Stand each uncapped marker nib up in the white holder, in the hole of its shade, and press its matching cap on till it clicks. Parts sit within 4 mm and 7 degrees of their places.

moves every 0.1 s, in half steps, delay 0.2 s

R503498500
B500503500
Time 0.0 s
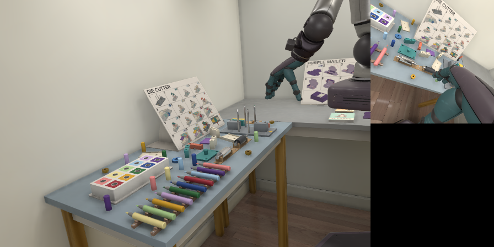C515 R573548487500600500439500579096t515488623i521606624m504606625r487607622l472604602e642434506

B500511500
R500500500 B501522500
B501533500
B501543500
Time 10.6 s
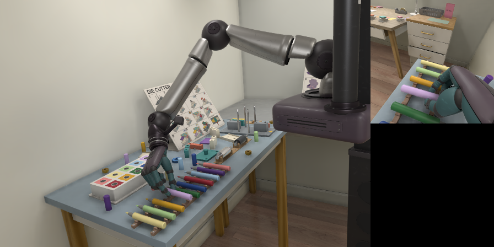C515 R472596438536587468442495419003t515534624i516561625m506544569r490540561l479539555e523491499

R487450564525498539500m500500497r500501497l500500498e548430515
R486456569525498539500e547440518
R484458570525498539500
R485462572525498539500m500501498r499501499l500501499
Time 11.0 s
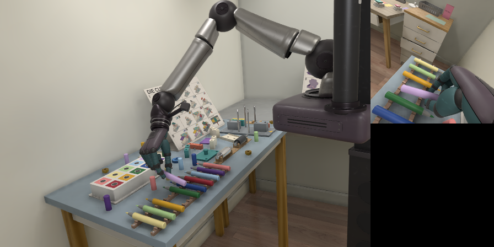C515 R469586448518597481444494417003t515534624i516561625m506544566r491540558l479539553e531477500

R484464570525500539500
R486466569525500539500
R484470570526500540500m500500499r500502499l500501499
R485472572526498540500
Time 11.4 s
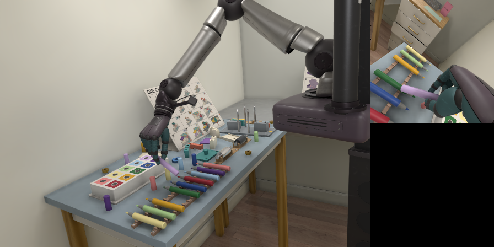C515 R466580461496600496445495416004t515534624i516561625m507545563r490541557l479540552e539469504

R484476570526498540500
R484480570527498537500
R486484569527500537500
R484488570525500539500
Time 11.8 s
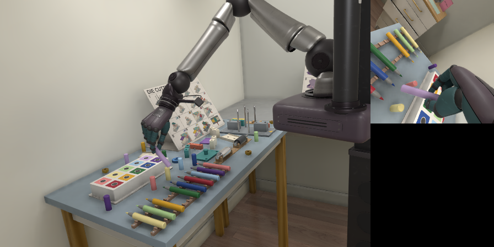C515 R462576474473596512447495415004t515534624i516561625m507545563r490543556l478541551e548466511

R484490570526498540500
R485492572526498540500
R484492570526498540500
R484494570525500539500
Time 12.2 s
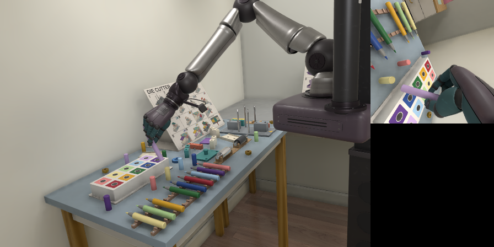C515 R458573486453584526449497414004t515534624i516561625m507545563r490543556l478541551e555470522

R477498568525500539500
R473504561523498535500e539608568
R467510551521498532500e528610556
R468514538516500526500e512596538
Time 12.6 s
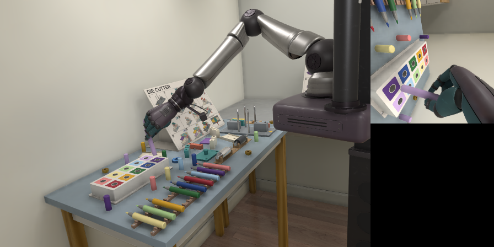C515 R454572499435567537450499414004t515534624i516561625m507545563r490543556l478541551e563483535

R476514522510500517500
hold
R497502502
R500498500
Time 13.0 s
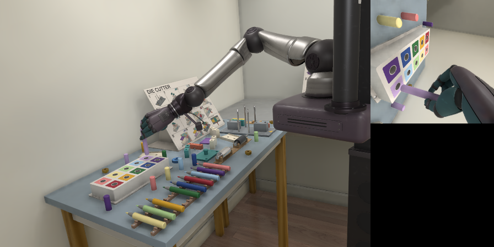C515 R448574505427554542450500413004t515534624i516561625m507545563r490543556l478541551e567499543

hold
hold
R503500500
R503504500498500501500
R503508500497500502500
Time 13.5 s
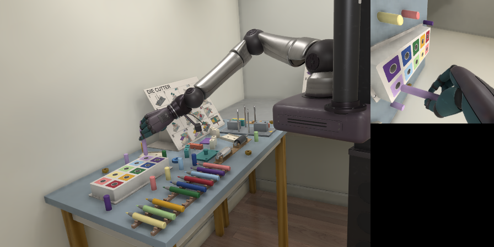C515 R448575505427553542450500413004t515534624i516561625m507545563r490543556l478541551e567501543

R501510502494500502500
R501512502
R501512502
R503514498
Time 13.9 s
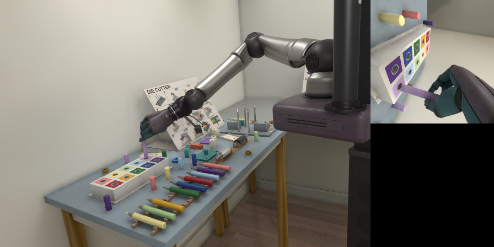C515 R448576506426553541450498413004t515534624i516561625m507545563r490543556l478541551e567504544

R503512498
R503512498
R502512499
R503514500t503512496l500501500
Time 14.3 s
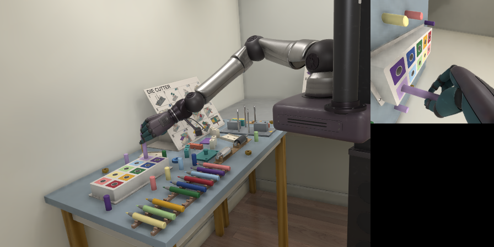C515 R448579506426554541450497413004t515534624i516561625m507545563r490543556l478541551e568507545

R503514500
R503512500
R503512500
R502512499t501511497
